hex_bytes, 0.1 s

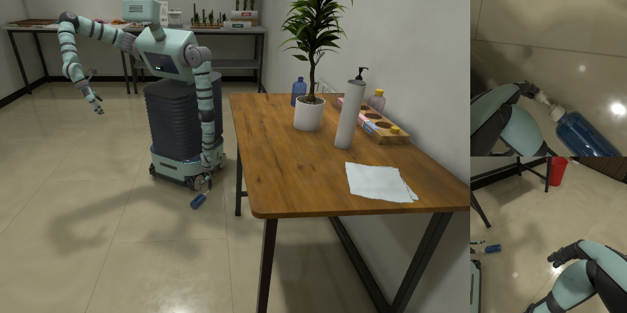R -673 537 1439, 32 82 48, 31 39 -87, 80, tips 13 -7 104, 18 86 105, 4 86 105. L -169 1090 1504, -34 70 -62, -32 -71 -63, 81, tips 13 32 89, 18 -110 89, 3 -111 90. Base. Camera 1180, 1 49 87, 100 -2 0

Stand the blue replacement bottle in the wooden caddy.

80080080080080080002980080080080080080080080080080481B813800800800000800800800800800800800800800800800800
